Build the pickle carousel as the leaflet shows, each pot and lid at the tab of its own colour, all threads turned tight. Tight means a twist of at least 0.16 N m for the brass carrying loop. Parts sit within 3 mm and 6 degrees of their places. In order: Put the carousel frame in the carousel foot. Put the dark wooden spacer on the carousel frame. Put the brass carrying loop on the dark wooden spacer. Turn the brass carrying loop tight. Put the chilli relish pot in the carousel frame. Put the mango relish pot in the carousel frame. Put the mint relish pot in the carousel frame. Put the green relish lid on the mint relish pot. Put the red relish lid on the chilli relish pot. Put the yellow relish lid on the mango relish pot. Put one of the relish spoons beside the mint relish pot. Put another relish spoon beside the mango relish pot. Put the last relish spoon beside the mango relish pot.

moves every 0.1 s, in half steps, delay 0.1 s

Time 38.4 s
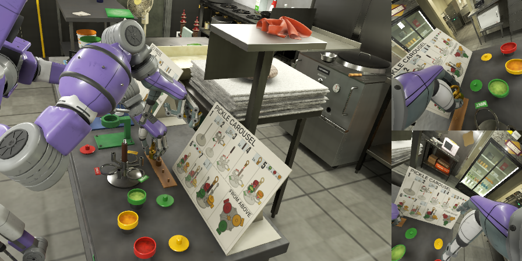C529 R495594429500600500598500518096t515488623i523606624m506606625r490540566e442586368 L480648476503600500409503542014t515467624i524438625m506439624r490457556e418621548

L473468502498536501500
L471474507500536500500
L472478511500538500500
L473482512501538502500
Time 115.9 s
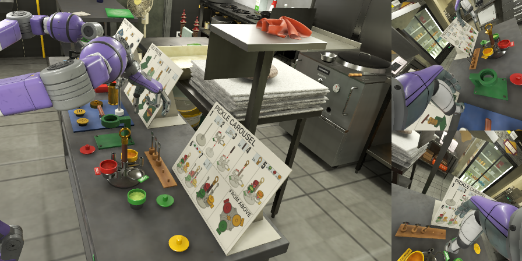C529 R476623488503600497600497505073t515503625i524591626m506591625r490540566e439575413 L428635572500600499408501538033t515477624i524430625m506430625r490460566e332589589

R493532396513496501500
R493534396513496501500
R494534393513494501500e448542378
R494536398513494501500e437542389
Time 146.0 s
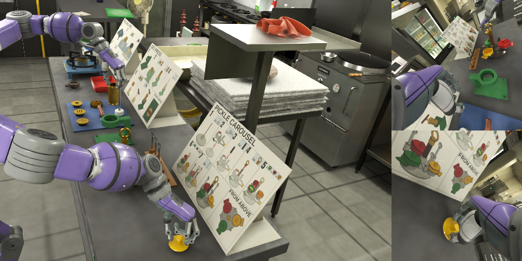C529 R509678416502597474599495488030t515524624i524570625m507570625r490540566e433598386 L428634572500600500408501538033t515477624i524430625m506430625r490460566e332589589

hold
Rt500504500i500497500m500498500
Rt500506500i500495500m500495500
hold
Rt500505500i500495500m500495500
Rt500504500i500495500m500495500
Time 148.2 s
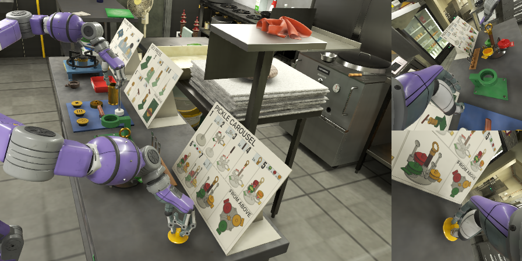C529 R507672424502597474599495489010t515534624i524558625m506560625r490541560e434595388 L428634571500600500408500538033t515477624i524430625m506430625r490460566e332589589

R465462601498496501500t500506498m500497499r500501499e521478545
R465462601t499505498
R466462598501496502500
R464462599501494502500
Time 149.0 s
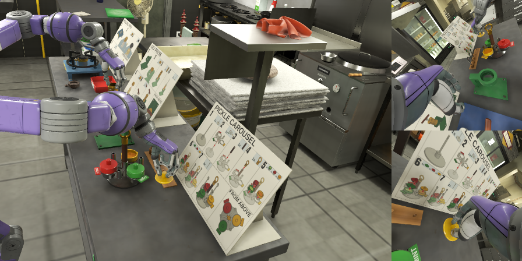C529 R491656467504597474600495495010t514534624i523558625m506560625r490542559e442587413 L428635572500600500407500538033t515477624i524430625m506430625r490460566e332589589

R464462599500496500500t500506498e504474580
R463462601500494500500
R464464599i500497499m500496498r500500499
R462468593501496502500
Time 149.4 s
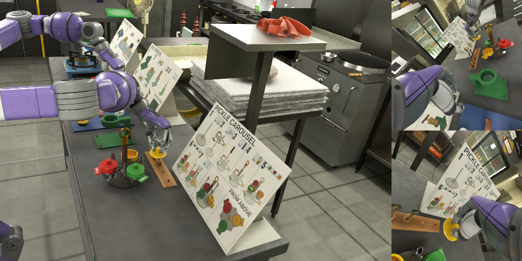C529 R483647488505596474600494499009t514535624i524558625m506560625r490542559e442582431 L428634572500600500407501538033t515477624i524430625m506430625r490460566e332589589

R459472584500494500500
R449494553t501507498
R436516524500496500500r500500499
R426538489
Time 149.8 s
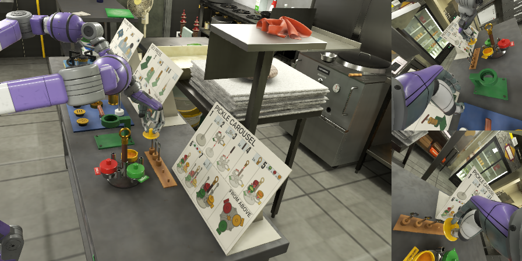C529 R473644503506596474600494501009t514535624i524558625m506559625r490542558e441581441 L428635572500600500407500538033t515477624i524430625m506430625r490460566e332589589

R425552470500498500500
R445558474500498500500t500506499
R468558484t500505499i499499500m500497499
R486536492r500500501
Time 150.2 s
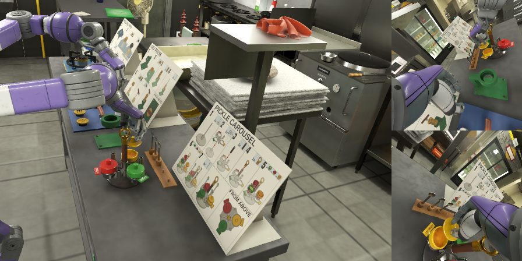C529 R460655498507597475600494504009t514534624i524558625m506559625r490542557e442586439 L428634572500600500408501538033t515477624i524430625m506430625r490460566e332589589

hold
R500500500t500505499
Ri500498499r500500501
R500502500
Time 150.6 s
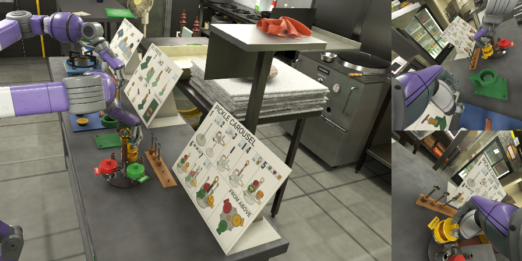C529 R459658498506597475600494503010t514534624i523558626m506560625r490542558e442587439 L428634572500600500407501538033t515477624i524430625m506430625r490460566e332589589

R498508501
R498516501502500499500
R500516500
R500514500
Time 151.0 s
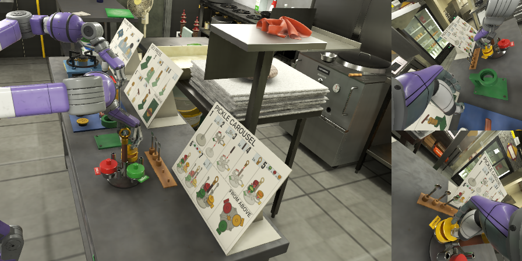C529 R458660498506597475600494503010t514534625i524558625m506560625r490542559e442588439 L428635572500600500407501538033t515477624i524430625m506430625r490460566e332589589

R500514500
R500512500
hold
R500502500
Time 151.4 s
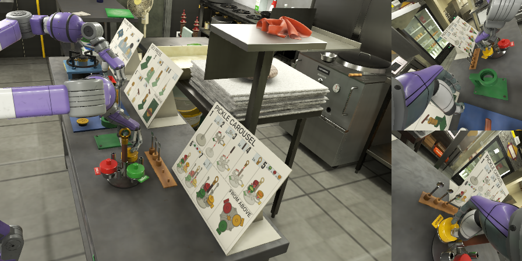C529 R458663498506597475600494503009t514534625i524558625m506560625r490542559e442590439 L428635572500600500407501538033t515477624i524430625m506430625r490460566e332589589

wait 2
Rt501504499i500499500m500498499
Rt500501500m500499500
Rt500499500i500501500m500501500
Rt500499500m500501500
Rt500498500i500502500m500502500
Rt500497500i500503500m500503500
Rt500494500i500506500m500506500r500500501
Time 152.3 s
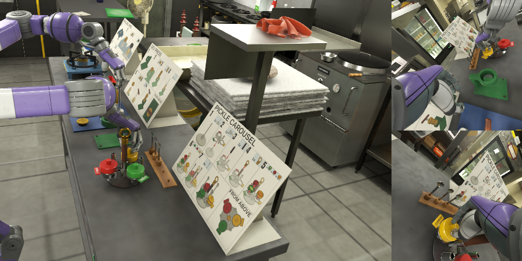C529 R458663498506597475600494503013t514532625i524560625m506562625r490542559e442590439 L428635572500600500407501538033t515477624i524430625m506430625r490460566e332589589

Rt501494500i500507500r500499504
Rr500499505
Rr500499505
Rr500499503
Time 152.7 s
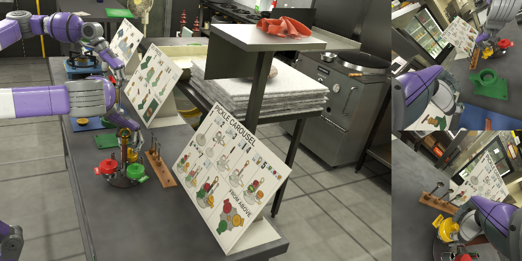C529 R458663498506597475600494503026t515526625i524567625m506567625r490541563e442590439 L428634572500600500407501538033t515477624i524430625m506430625r490460566e332589589

hold
hold
hold
R504478500
R510458503502496499500
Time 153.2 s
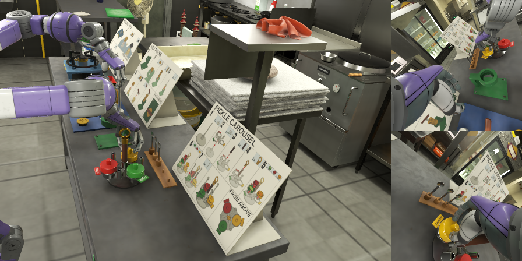C529 R459661498507597475600494503026t515526625i524567625m506567625r490540566e442589439 L428635572500600500407501538033t515477624i524430625m506430625r490460566e332589589

R531456508508484504500
R553464516515474507500
R569468519518468508500
R571468518518466508500
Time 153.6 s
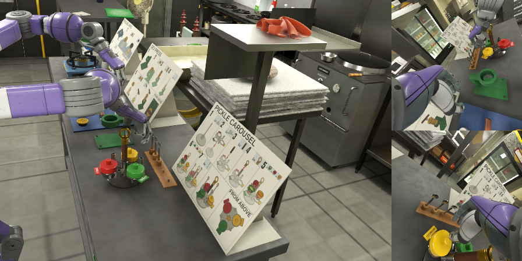C529 R468653501506599485598497519026t515526625i524567625m506567625r490540566e443585431 L428634572500600500407501538033t515477624i524430625m506430625r490460566e332589589

R572468520520466507500
R567474520520468507500
R554492514517476504500
R540510509511484502500
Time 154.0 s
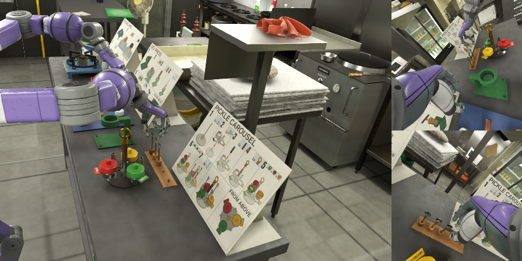C529 R482648506502600498592499540026t515526625i524567625m506567625r490540566e443587423 L428634572500600500407501538033t515477624i524430625m506430625r490460566e332589589

R519512506
R507504502503496501500
R500500500
hold
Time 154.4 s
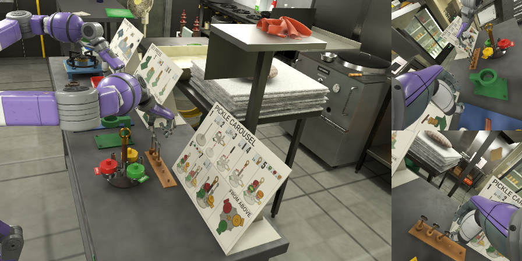C529 R485650507501600501590499544026t515526625i524567625m506567625r490540566e443589423 L428634572500600500407501538033t515477624i524430625m506430625r490460566e332589589

R500504500
R500514500
R498526501
R500530500
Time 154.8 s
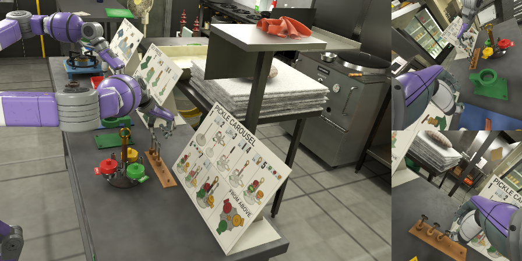C529 R484653507501600501590499544026t515526625i524567625m506567625r490540566e444590423 L428634572500600500407501538033t515477624i524430625m506430625r490460566e332589589

R500530500e501510502
R500530500e501506508
R500530500e501512502
R500518500e501510502
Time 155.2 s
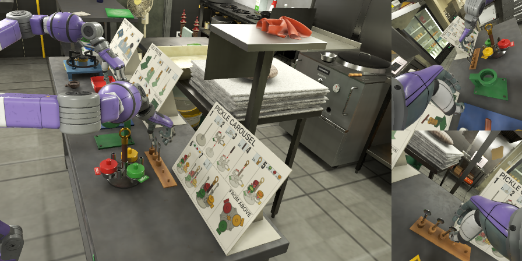C529 R485659506501600501590499544026t515526625i524567625m506567625r490540566e444593424 L428634572500600500407501538033t515477624i524430625m506430625r490460566e332589589

hold
hold
hold
Rt500504500i500497500m500497500
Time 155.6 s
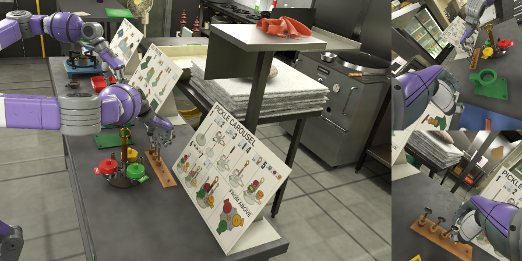C529 R484660506501600501590499544026t515526625i524567625m506567625r490540566e444593424 L428635572500600500407501538033t515477624i524430625m506430625r490460566e332589589

Rt500507500i500495500m500495500
Ri500495500m500495500
Rt500506500i500495500m500494500
Rt500505500i500495500m500494500
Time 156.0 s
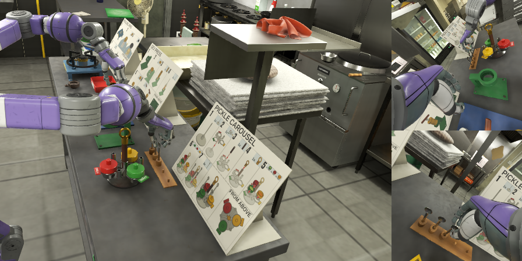C529 R484660507501600501590499544014t515533625i524562625m506562626r490540566e444593424 L428634572500600500408501538033t515477624i524430625m506430625r490460566e332589589

Rt500506500i500495500m500494500
Rt500506500i500495500m500494500
Rt500506500i500495500m500494500
Rt500505500i500494500m500494500
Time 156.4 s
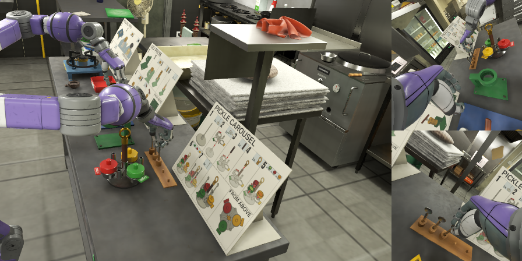C529 R484660507501600501590499544001t515539625i524556626m506555626r490540566e444593424 L428634572500600500407501538033t515477624i524430625m506430625r490460566e332589589

Rt500504499i499499500m500498499
Rt500508497i499499499m500498498r500500499
R500502500t500507497r500500497
Ri499498499
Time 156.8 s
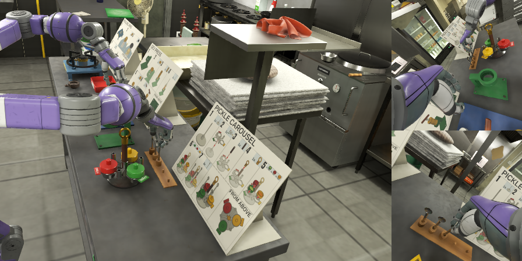C529 R484660507501600501590499544000t515540625i524556626m507555626r490540564e444593424 L428635572500600500407501538033t515477624i524430625m506430625r490460566e332589589

R500498500m499496498r500500497
R500484500
R500468500
R499460498m500497499r500501499
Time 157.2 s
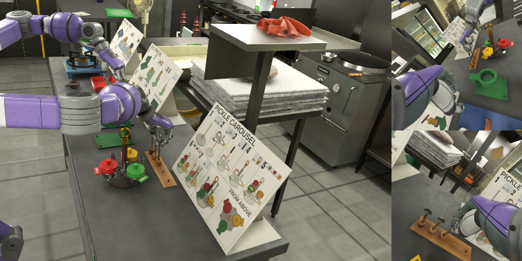C529 R484657507501600501590498544000t515540625i523556626m506554626r490540562e444591423 L428634572500600500407501538033t515477624i524430625m506430625r490460566e332589589

R496458489500502500500
R487452460500512500500
R478444431500522500500
R474440418500526500500
